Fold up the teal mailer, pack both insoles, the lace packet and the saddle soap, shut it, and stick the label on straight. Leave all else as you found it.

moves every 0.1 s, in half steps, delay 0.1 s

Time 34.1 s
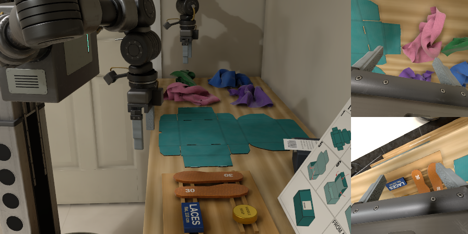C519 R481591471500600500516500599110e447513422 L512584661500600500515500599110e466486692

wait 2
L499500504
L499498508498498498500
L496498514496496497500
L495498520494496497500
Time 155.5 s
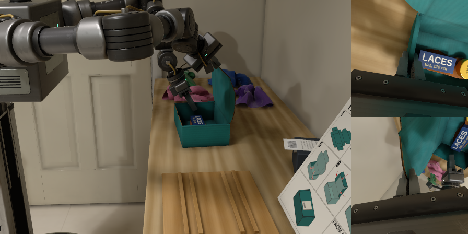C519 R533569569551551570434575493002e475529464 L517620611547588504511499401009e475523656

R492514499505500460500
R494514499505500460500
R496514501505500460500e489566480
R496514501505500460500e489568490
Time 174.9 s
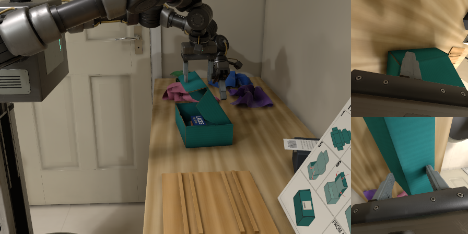C519 R518585580498598517401500486070e476507523 L545612610508582443511443419000e475534661

L497518445
L496512467
L498504488
hold
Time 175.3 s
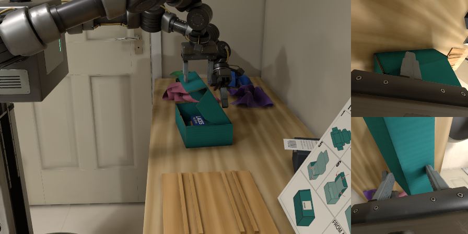C519 R518585580498598517401501486070e476507523 L545616600508582444512443419000e477538654

hold
R500502500 L493504491
R500504498 L488508484500502500500
R500510498 L486508486
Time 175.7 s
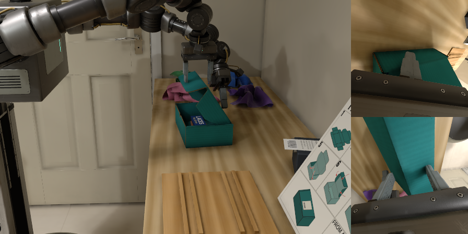C519 R518585580498598517401501486070e476507523 L544616599508582443512443419000e477538654

R498516500 L489504492
R490526499 L494502497
R482534498 L498500498
R478538497
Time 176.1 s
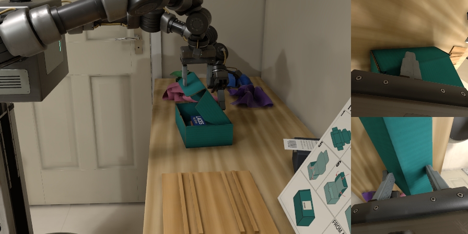C519 R517589580498599517401501486070e477509522 L542617598508582443511443419000e477538655

R478538497
R482534498
R486534498500500500497
R494530499501500492500
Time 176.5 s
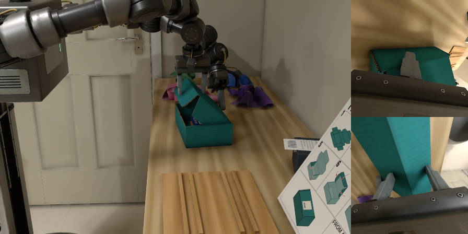C519 R513596579499598517401501486070e479513518 L542617598508582443511443419000e477538655

R500524500502500484494
R502520498503500478500
R504516499503500474494e503500476
R506512501506500473500e503500478
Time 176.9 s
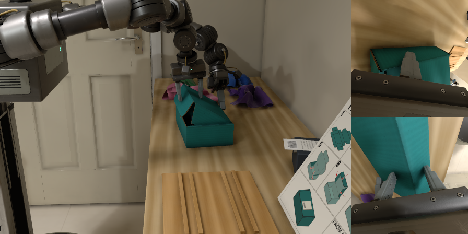C519 R512600579511598519402513486057e480516513 L542617598508582443511443419000e477538655

R506510501505500474495e503502480
R506510501503500476500e502502486
R506510501503500478500
R504506501502500486500
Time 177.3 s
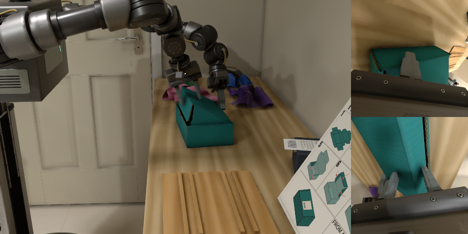C519 R513602579528594521406531487052e480516509 L542617598508582443511443419000e477538655

R504504501
R504502501500500498500
hold
R504502501500500498500
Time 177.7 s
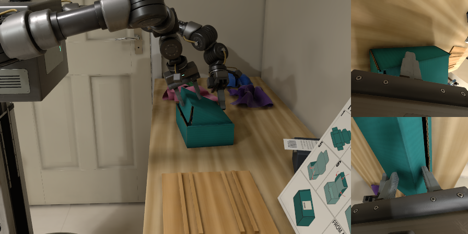C519 R513603579531592522407535487052e481516508 L542617598508582443511443419000e477538655

R506506501501500494500
R506510501501500490500
R504514501502500488500
R502514500502500488503
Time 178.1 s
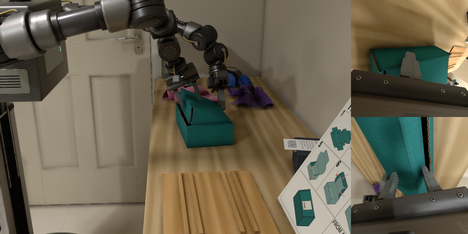C519 R513604579535591523409539487052e481516508 L542617598508582443511443419000e477538655

R500514500501500490500
R498514500
R496512497499500504500
R496510497498500514500
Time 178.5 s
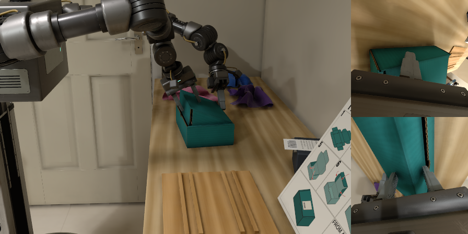C519 R512606579540589523411543487056e481518508 L542617598508582443511443419000e477538655

R496512497497500522500
R496512499497500524500
R496514497494500527500
R494516497494500531500
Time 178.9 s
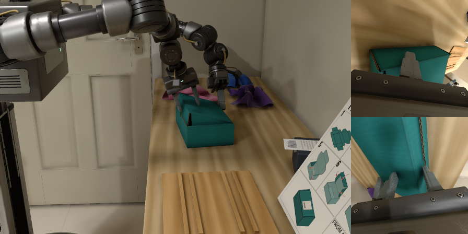C519 R511608579529593522406532487055e481520508 L542617598508582443511443419000e477538655

R494518499496500530500
R496518499497500524500
R496518499497500520500
R498518500498500516500
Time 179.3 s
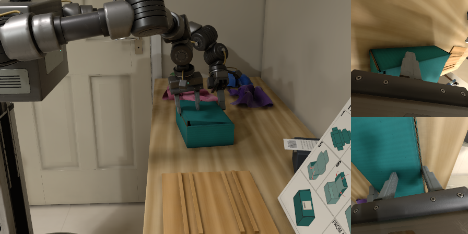C519 R510611579509598519402511486055e482522512 L542617597508582443511443419000e477538655

R498518500
R500514500499500504500
R500510500
hold
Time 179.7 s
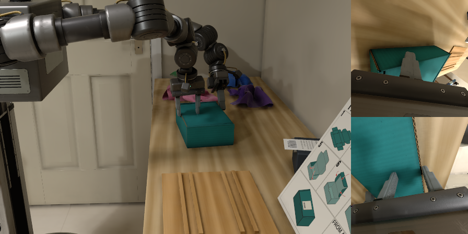C519 R510614579503598518401506486055e482525514 L542617598508582443511443419000e477538655

R500506500
hold
hold
R499478494e497478496 L504480513
R502450486500500500500 L507458525500500498510
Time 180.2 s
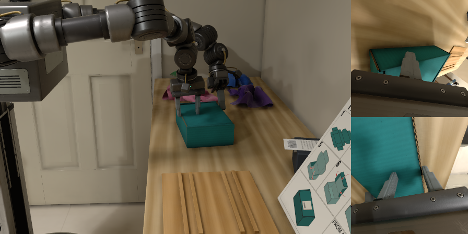C519 R510614579504598518401506486055e482525514 L542617597508582443511443419000e477538655

R515434464502502488500 L497438536509498493508
R528438441503504474494 L481434540517496490514
R540452425503506464500 L463444533524496485500
R547468422503506462492 L450460524529496482514
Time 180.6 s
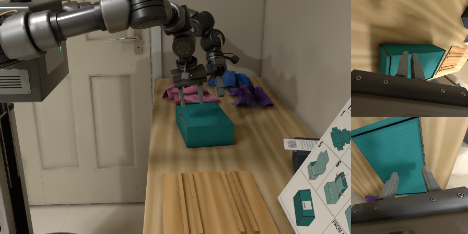C519 R514602570516597519402518488049e481516505 L541604605513586450510449415008e474528662

R551478424503506462500e489482418 L446468523531496480500
R551480424503506462500e487488420 L448470525533496480506
R553482424503506462500e486498423 L451472522530496484500
R557488421503506460500e486510423 L455474518526496485500e484448500
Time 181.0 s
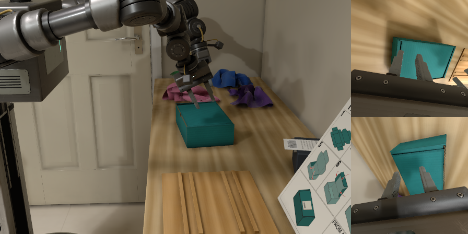C519 R525597554543588520411545493043e479512488 L530598610528592471506468405027e468515671

R561496421503506460500e486522425 L472486510515498492500e490466497
R565504422503506460500e486534425
R568510426505506460500e485548427 L500502500
R575514425505506460500e484560427
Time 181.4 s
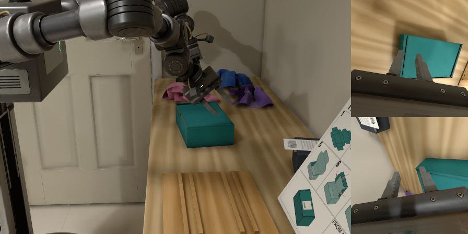C519 R538596537567571520427569498043e476517472 L525595612533592480506477403027e466508671

R575520423503506462500e482566435 L500500500500500500500
R575524423503506460500e483570445
R577528424505506460500e480580451
R574526427505506462500e483590463 L500500500e500502502
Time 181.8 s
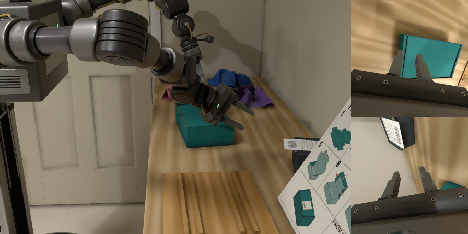C519 R554601521585549518449586503043e472530458 L525595612533592480506477403027e466508671

R563522436503504466500e483590474
R549516450502504472500e491572491
R528508473500502482500e496544499
Re500518502
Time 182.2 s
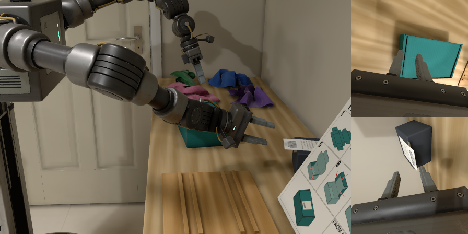C519 R566605508594530515468595506043e469546453 L525595612533592480506477403027e466508671

R502498502
hold
R502502500502500500496
R518512504
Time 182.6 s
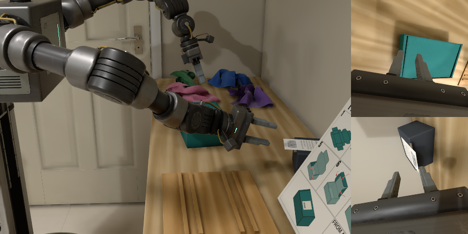C519 R567605508595529515470595506043e469549453 L525595612533592480506477403027e466508671

R535522507500500500489
R547526508
R551524511500500500494
R549516511e520514547
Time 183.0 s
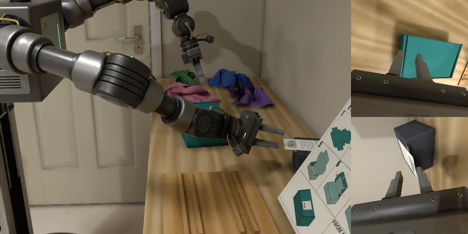C519 R574610510595528515470595506026e471552458 L525595612533592480506477403027e466508671

R537512507e515510538
R524506503
hold
hold
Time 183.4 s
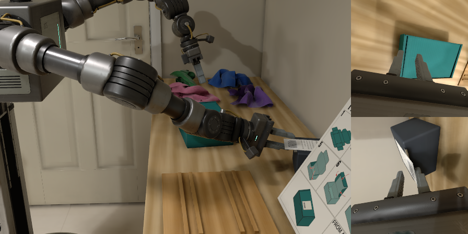C519 R581612511595529515470595506026e474555466 L525595612533592480506477403027e466508671

R498498500500500500474
hold
hold
hold
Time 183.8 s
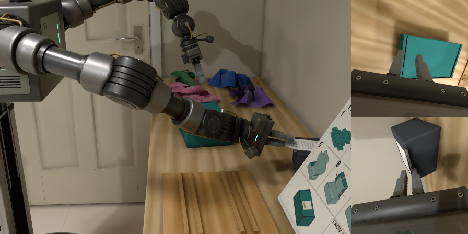C519 R581612511595529515470595507003e474555466 L525595612533592480506477403027e466508671

hold
hold
L500500500
hold
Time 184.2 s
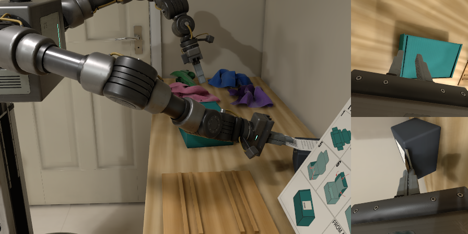C519 R581612511595529515470595506000e474555466 L525595612533592480506477403027e466508671

hold
R500484500
R500466500
R500448500
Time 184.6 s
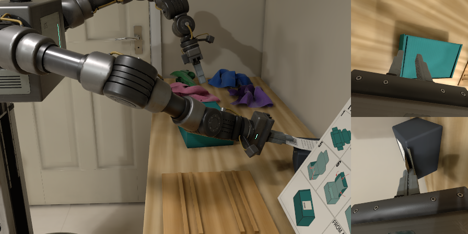C519 R581610511595529515470595506000e474555465 L525595612533592480506477403027e466508671

R496434501
R485428506500498500500e495450475
R470432514500494500500e488446468
R446454527500490500500e486460466
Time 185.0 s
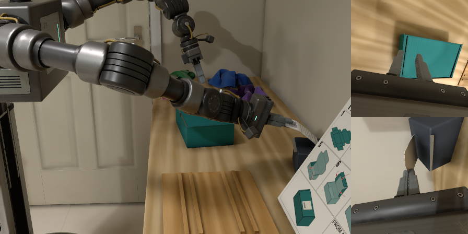C519 R579596512594528516470595506000e474546461 L525595612533592480506477403027e466508671

R422474540500488500500
R407492546500486500500
R407496548500484500500
R407502550500484500500e487494478
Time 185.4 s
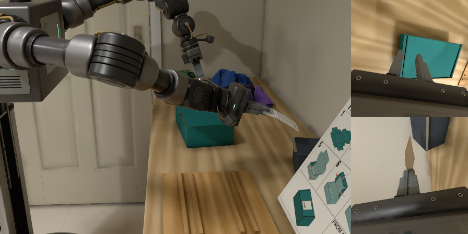C519 R562591520593529525470595503000e470540453 L525595612533592480506477403027e466508671

R407502550500486500500
R403504550500486500500
R403502550500484500500
R403504550500484500500e488530486
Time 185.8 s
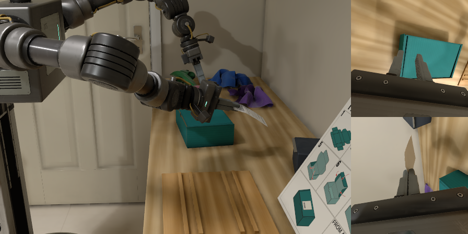C519 R542592531589529534469595500000e467540449 L525595612533592480506477403027e466508671

R408502552500484500500e491542491
R415504561500486500500e501542508
R426506573500488500500e516544530
R446508588502490500500e529544554
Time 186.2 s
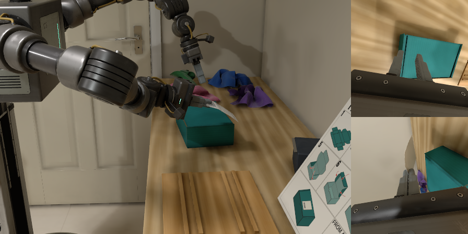C519 R523592542585529543469595496000e465547447 L525595612533592480506477403027e466508671

R465510596e536544575
R484512603500496500500e544536593
R499512601e542526596
R502510589e531520585
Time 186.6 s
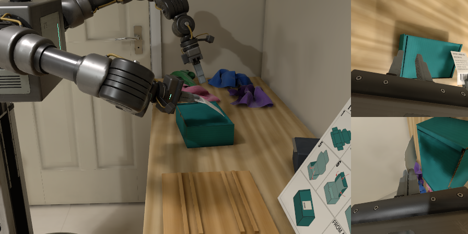C519 R517594563583529547469595496000e473556462 L525595612533592480506477403027e466508671

R501508565e520516563
R501502534
R501502510
hold
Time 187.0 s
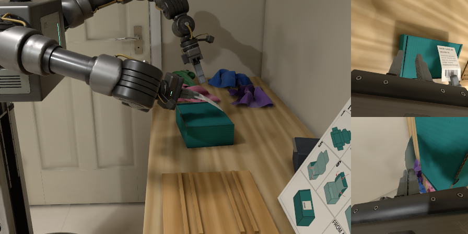C519 R518596574583529547469595495000e477559476 L525595612533592480506477403027e466508671

hold
R498522500500502498500 L507504479504510497496
R496546501 L512508457507520495491
R492554499500502498500 L518512440509528493500
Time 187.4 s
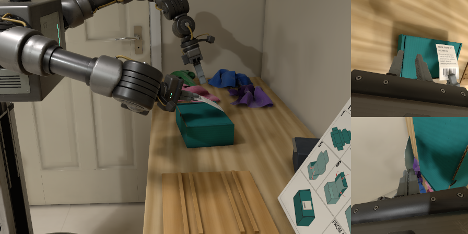C519 R517599574584529546470595496000e477560477 L526595609534592480501479402027e467508669

R488548496501500496500 L521514432511532493486
R488538496501500492500e484562516 L519514430511532491500
R490532497501500492500e475570505 L519512432511532491496
R494520499 L519512432511532491500
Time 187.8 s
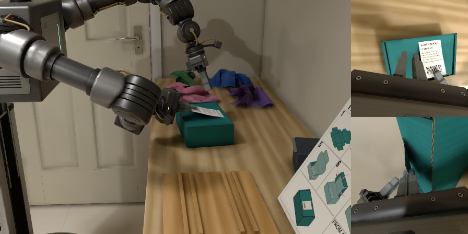C519 R515609574585526546473596496000e476570481 L530598595534592480478486403008e472510657

R498506500500502498500 L521512430511532491492
L521516430511534491500
L519520434509532491500e509510431
L513534451507522493500
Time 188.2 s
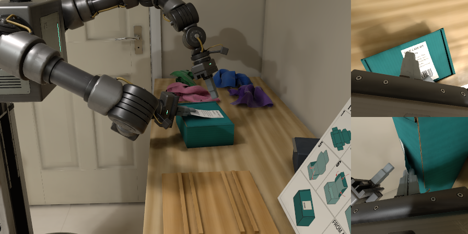C519 R515610574586524546474597496000e473576482 L535601581534592479455496411000e475512642

L506546471505512495500
L502548488502506498500
L500538498
L498528502
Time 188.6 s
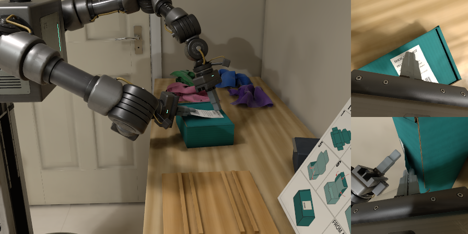C519 R515610574586524546474597497000e473576482 L536611575534592479447500415000e477517633

R498500500500500500510 L498518500
R498500500500500500508
L500510500
hold
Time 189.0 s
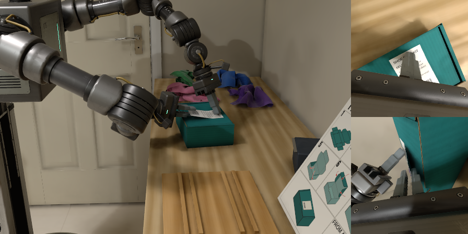C519 R515610574586524546475597497010e473576482 L536613575535591479447500415000e478520633

R500500500
hold
hold
hold
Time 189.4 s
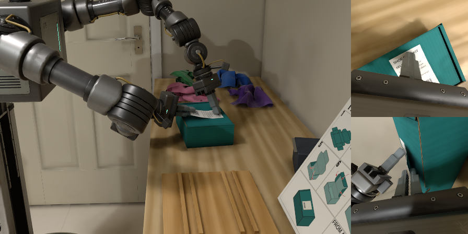C519 R515610574586524546475597496006e473576482 L536613575535591479447500415000e478520633

hold
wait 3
R504502501
hold
hold
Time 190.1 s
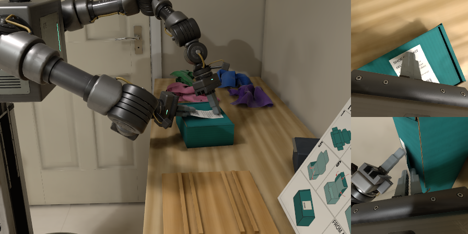C519 R515610574586524546475597497006e473576482 L536613575535591479447500415000e478520633

hold
R487498492
R472494484e484528486
R457490476e467554475
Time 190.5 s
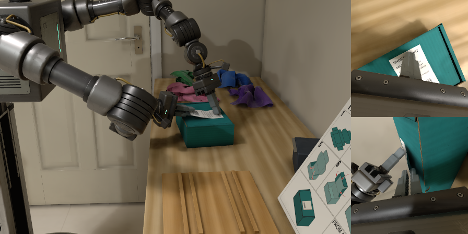C519 R513610573586524546474597496006e473577482 L536613575535591479447500415000e478520633

R452484465500500500514e452570465
R467476443e446556436
R488470422500500498530e446526406 L500508500
R508466412e466476395 L500498500
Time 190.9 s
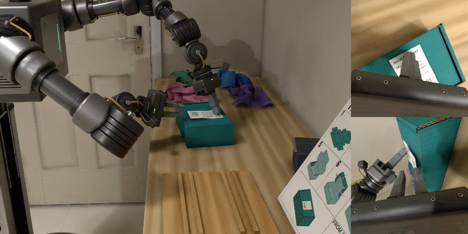C519 R505605564585525546474596496026e464588474 L536613575535591479447500415000e478520633

R518466412500500500518e482434395 L494488499
R521464416e487412401 L470484496
R517466418500500500510e482406407 L444490495
R514472429e480420427 L448500495
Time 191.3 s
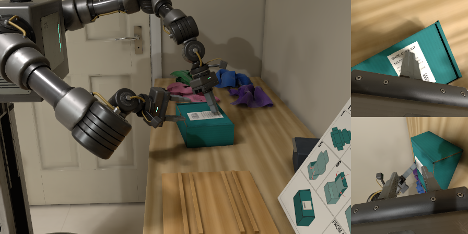C519 R508598545585525546474597496058e459577452 L532611575534591479447500415000e477517634

R511480445e479438445 L470510496
R508490469e488464470 L490520499
L500522500
L502512500
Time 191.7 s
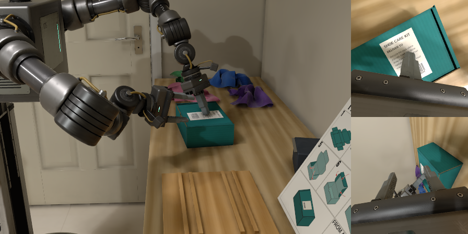C519 R510594535585524546475597496060e455564440 L526613574535591479447500415000e477517636

hold
L500498502
L496488499
L470484496
